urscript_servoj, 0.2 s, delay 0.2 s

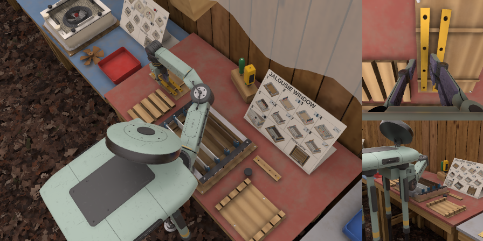R joints -24 108 -92 71 -72 94 5, 526 532 51, 0 0 -100, 100 1 0, 32. Torso joints 585. Base. Camera 0 -564 1520, 25 47 -85, 77 -63 -12
servoj([-0.4208, 1.8805, -1.6066, 1.2333, -1.2629, 1.6414, 0.0836])
rq_move(188)
set_torso([0.585])
set_base([0.000, 0.000, 0.0000])

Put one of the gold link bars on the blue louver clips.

servoj([-0.4070, 1.8577, -1.6207, 1.2649, -1.2788, 1.6121, 0.0949])
